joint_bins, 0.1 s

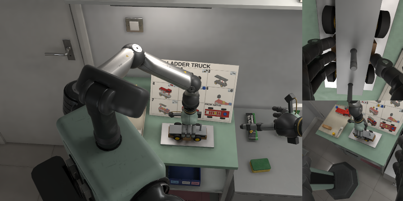R joints 90 50 -68 93 -73 40 159, 549 -108 511, -9 78 -61, 97 -8 -24, 126, tips 0 -75 145, 23 74 147, 0 74 147, -23 74 147. L joints 74 35 -108 78 -61 -7 5, 542 241 60, -1 -1 -100, 62 78 -1, 52, tips 0 36 145, 23 -34 146, 0 -34 146, -23 -34 147. Torso joints 908. Base. Camera -109 -486 1443, 34 54 -77, 83 -56 -3

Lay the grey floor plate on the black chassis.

128 128 128 128 128 128 128 255 128 128 128 128 128 128 128 128 128 128 128 128 128 128 128 128 128 128 128 136 128 127 128 128 128 128 128 128 128 128 128 128 128 128 128 128
